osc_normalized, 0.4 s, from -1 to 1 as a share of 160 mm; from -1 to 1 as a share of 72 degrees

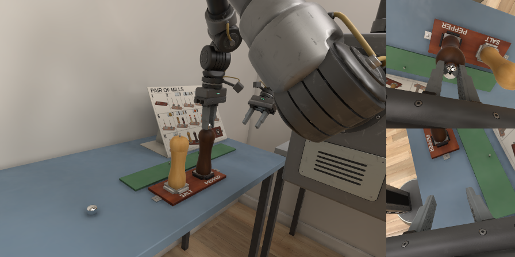R 440 -243 163, 5 64 -76, 100 -8 0, 52. L 449 24 192, 0 0 -100, -9 100 0, 23. Camera -19 605 392, 65 -71 -28, -72 -69 9

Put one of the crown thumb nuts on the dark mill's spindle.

[0.000, 0.000, 0.000, 0.000, 0.000, 0.000, 0.06, -0.004, -0.001, 0.000, 0.000, 0.000, 0.114, 0.36]
